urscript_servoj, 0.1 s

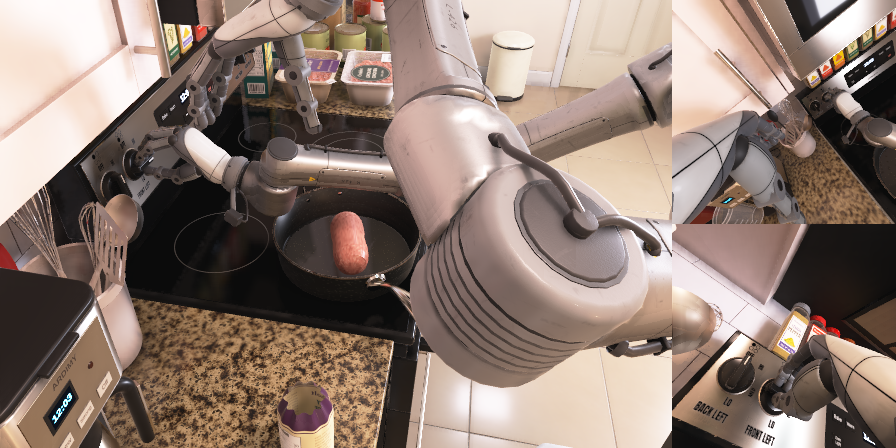R joints 57 2 -6 48 88 22 -76, 978 -89 208, 93 0 -36, 36 -7 93, 8, tips 16 37 134, 25 61 135, 6 61 135, -11 61 131. L joints 94 55 -59 107 73 -94 71, 675 125 448, 0 0 -100, -100 0 0, 104, tips 9 10 133, 25 -112 135, 7 -113 135, -11 -113 131. Torso joints 832. Camera 467 681 756, 17 -76 -62, -98 -21 0
servoj([0.9878, 0.0287, -0.1059, 0.8445, 1.5342, 0.3830, -1.3236]) # right
rq_move(236) # right
set_thumb([0.016, 0.037, 0.134]) # right
set_index([0.025, 0.061, 0.135]) # right
set_middle([0.006, 0.061, 0.135]) # right
set_ring([-0.011, 0.061, 0.131]) # right
servoj([1.6450, 0.9544, -1.0225, 1.8748, 1.2825, -1.6352, 1.2393]) # left
rq_move(0) # left
set_thumb([0.009, 0.010, 0.133]) # left
set_index([0.025, -0.112, 0.135]) # left
set_middle([0.007, -0.113, 0.135]) # left
set_ring([-0.011, -0.113, 0.131]) # left
set_torso([0.832])

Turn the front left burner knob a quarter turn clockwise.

servoj([1.0066, 0.1052, -0.2993, 0.8402, 1.7119, 0.4670, -1.3081]) # right
rq_move(255) # right
set_thumb([0.017, 0.060, 0.125]) # right
set_index([0.023, 0.049, 0.130]) # right
set_middle([0.006, 0.051, 0.131]) # right
set_ring([-0.011, 0.060, 0.130]) # right
servoj([1.6442, 0.9554, -1.0224, 1.8748, 1.2826, -1.6346, 1.2384]) # left
